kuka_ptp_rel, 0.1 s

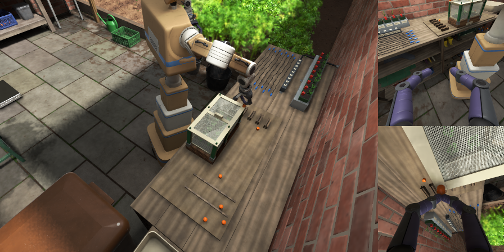R joints 27 118 -55 125 -35 3 13, 261 -523 255, 34 6 -94, -13 99 1, 0, tips 0 -6 145, 0 7 146. L joints 78 65 -100 71 -55 60 105, 371 339 239, 1 -86 -51, -100 -1 0, 38, tips 0 28 146, 0 -27 146. Torso joints 648. Base. Camera -433 -1108 1073, 29 54 -79, 90 -43 4

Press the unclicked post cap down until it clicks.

R: PTP_REL {A1 0.03, A2 0.00, A3 -0.07, A4 -0.03, A5 0.04, A6 0.01, A7 -0.05}
R: GRIP(10.6)
R: SET_thumb({thumb_x 0.0, thumb_y -3.8, thumb_z 1.0})
R: SET_index({index_x 0.0, index_y 4.1, index_z 1.0})
L: PTP_REL {A1 -0.03, A2 0.03, A3 0.05, A4 0.07, A5 0.02, A6 -0.05, A7 0.04}
L: GRIP(38.5)
